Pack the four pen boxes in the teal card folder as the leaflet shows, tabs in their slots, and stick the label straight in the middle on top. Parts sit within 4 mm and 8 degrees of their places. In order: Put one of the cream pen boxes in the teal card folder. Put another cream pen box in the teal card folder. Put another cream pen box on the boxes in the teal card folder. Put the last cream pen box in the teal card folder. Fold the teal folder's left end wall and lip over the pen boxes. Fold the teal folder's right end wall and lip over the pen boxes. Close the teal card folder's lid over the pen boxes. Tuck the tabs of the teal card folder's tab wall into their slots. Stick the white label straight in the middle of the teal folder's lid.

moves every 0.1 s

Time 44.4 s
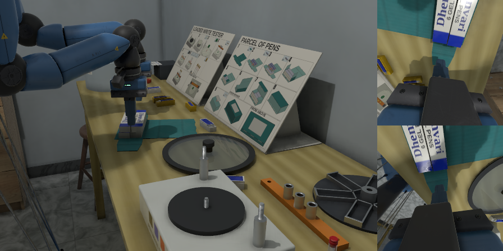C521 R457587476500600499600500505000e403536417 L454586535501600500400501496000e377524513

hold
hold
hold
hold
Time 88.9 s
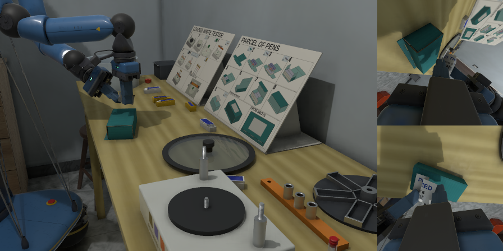C521 R449581507500600500559500419000e369518511 L441582517573547450557418506000e346534604

R496508516 L496509516
R496509515 L496508515
R496509515 L496508515
R496507513 L497507513
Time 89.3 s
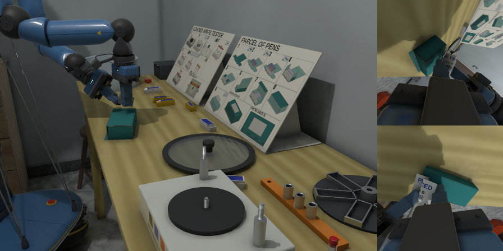C521 R447585514500600499559500419000e368519513 L439586524573547450557418506000e343535609

R497504503 L497505508
R500501493 L499501503
R501500488
R501500488
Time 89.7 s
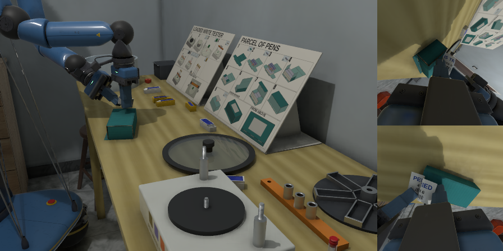C521 R447586513500600499559500419000e367519513 L438587527573547450557418506000e342535610

R501500488
R501499488
R501499489
R501500489
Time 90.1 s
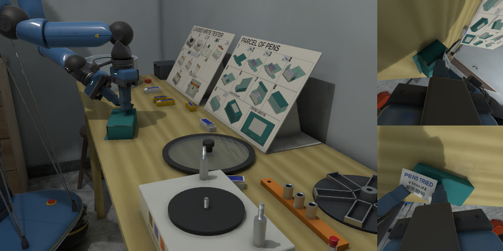C521 R447586507500600500559500419000e368518511 L438587527573547450557418506000e342535610

R501500488
R501499488
R501499487
R501498485
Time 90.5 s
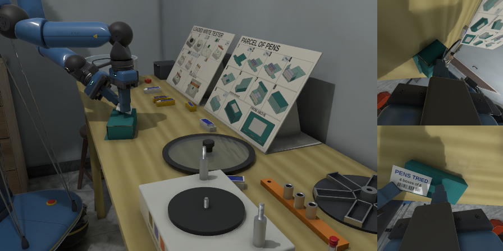C521 R448586502500600500559500419000e369518508 L438587527573547450557418506000e342535610

R501497485
R501497486
R500498491
R500499497
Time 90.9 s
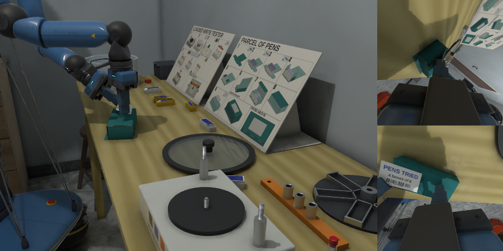C521 R448585496500600500559500419000e369517506 L438587527573547450557418506000e342535610

hold
hold
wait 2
R500493501 L500497493
R501487503 L500494486
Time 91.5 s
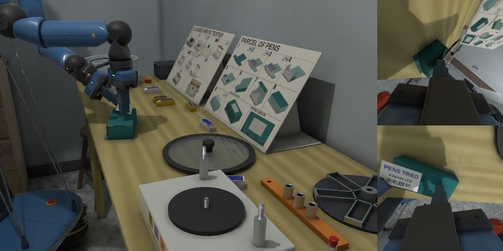C521 R448584496500600500559500419000e369517506 L438587525573547450557418506000e342535609

R502490507500501500500 L501495481
R503497511 L501498479
R503501512500501500500 L501500477
R503502511 L501501478
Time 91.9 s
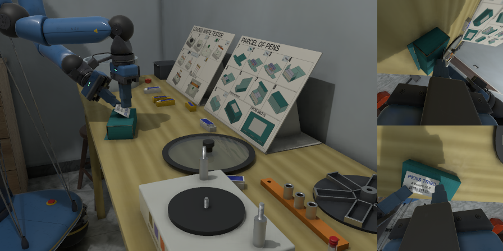C521 R449582500500600499558500419000e370517508 L439586516573547450557418506000e346534603

R502501507501501500500 L500504484
L500506490
hold
L499500499
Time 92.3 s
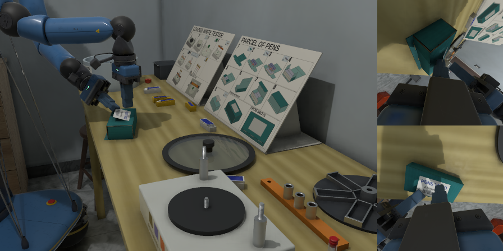C521 R450582502500600500557500418000e370516508 L439587511573547450557418506000e349532599

hold
L500500500
hold
L500500500
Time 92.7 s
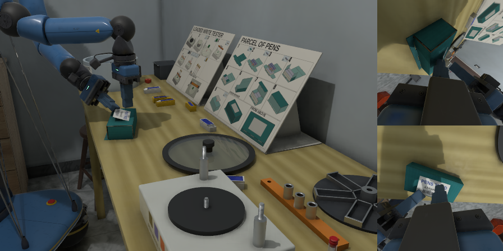C521 R450582502500600500557500418000e370516508 L439587511573547450557418506000e349532599

hold
R500502500
R500510501499500500500
R500516501
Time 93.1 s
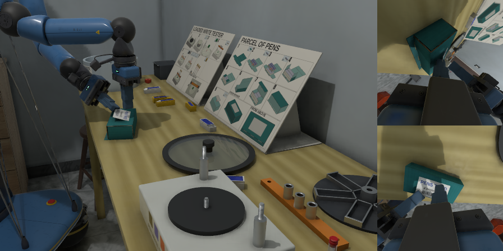C521 R450584502500600500557500418000e371516508 L439588511573547450557418506000e349532599

R500517500
R501514500
R500511500
R500508500 L500500500500500500514
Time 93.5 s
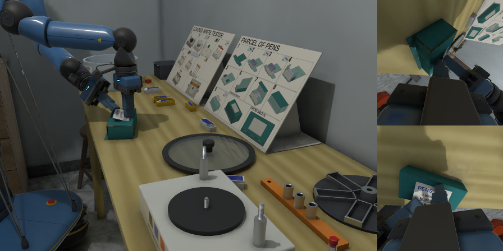C521 R450591502500600499557500418000e372515508 L439588511573547450557418506000e349532599

R500505500 L500499500500500500509
hold
hold
L499500500
